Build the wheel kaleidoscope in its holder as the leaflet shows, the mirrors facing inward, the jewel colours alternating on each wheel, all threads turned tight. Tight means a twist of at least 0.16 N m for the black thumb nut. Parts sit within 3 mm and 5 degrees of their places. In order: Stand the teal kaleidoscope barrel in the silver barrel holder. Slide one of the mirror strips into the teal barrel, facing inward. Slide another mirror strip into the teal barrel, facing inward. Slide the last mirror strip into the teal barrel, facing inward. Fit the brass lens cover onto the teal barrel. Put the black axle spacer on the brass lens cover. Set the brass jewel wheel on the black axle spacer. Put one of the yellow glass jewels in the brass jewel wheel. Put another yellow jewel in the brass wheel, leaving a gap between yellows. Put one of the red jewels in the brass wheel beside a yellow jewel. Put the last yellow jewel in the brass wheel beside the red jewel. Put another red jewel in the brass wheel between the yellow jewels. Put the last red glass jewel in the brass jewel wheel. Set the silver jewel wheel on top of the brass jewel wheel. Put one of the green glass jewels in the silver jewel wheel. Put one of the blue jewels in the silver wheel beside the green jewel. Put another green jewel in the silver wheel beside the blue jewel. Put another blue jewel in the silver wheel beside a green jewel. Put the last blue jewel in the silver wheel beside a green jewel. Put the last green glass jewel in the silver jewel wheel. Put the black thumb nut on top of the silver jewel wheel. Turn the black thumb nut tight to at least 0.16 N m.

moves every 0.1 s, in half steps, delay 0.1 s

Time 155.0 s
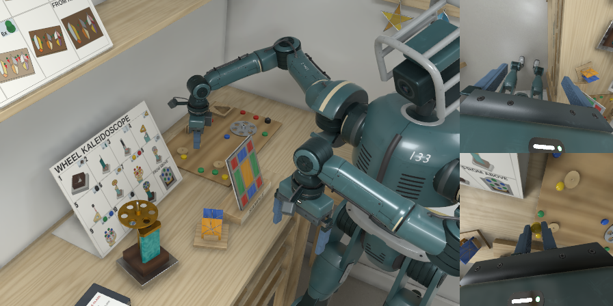C536 R491752599500600499507501600021e558677624 L553704453501600500431501573110e614665412

R471456394500506500500
R470456396500508500500
R468454395500508500500
R468454395498508500500
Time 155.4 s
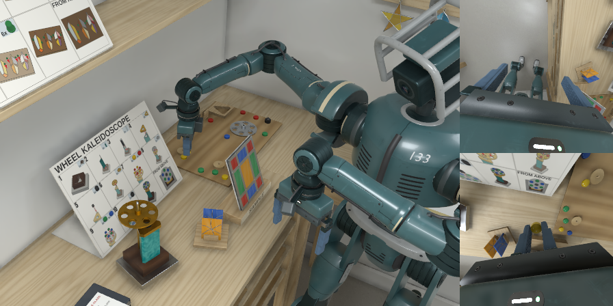C536 R484741576500600499512501599021e545678618 L553704453501600500431501573110e614665412

R470454396498508500500
R471456394500506502500
R469460393500508502500
R469466391500508500500
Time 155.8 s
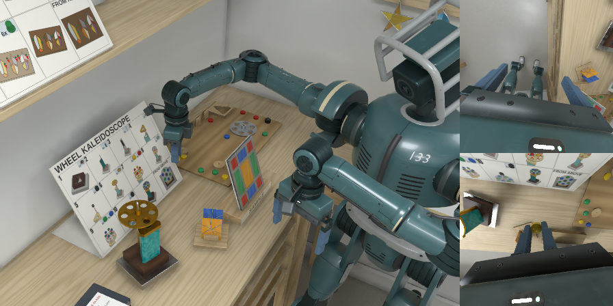C536 R477731553500600499518501598021e529682606 L553704453501600500431501573110e614665412

R470476389500508500500
R468486387500506500500
R469494391500506502500e451502405
R470498398500506502500e463498408
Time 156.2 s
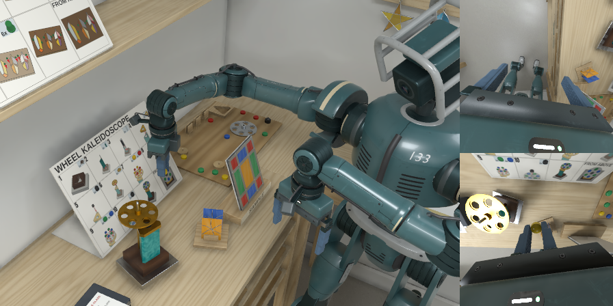C536 R470725528501600499524501597021e515685586 L553704453501600500431501573110e614665412

R474498413500506502500e473496419
R482502434e483498436
R489510462498502501500
R496514484
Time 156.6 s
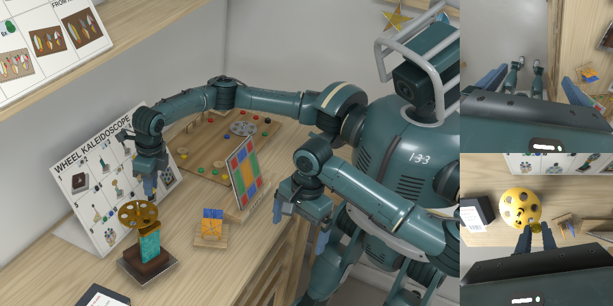C536 R465725509500600499527500596021e509684568 L553704453501600500431501573110e614665412

R499510496500500500500
hold
hold
hold
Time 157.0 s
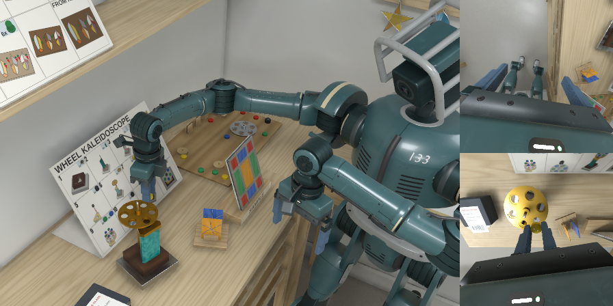C536 R464727507500600499528501596021e508685566 L553704453501600500431501573110e614665412

hold
hold
R502512500
R504524499
R505534497
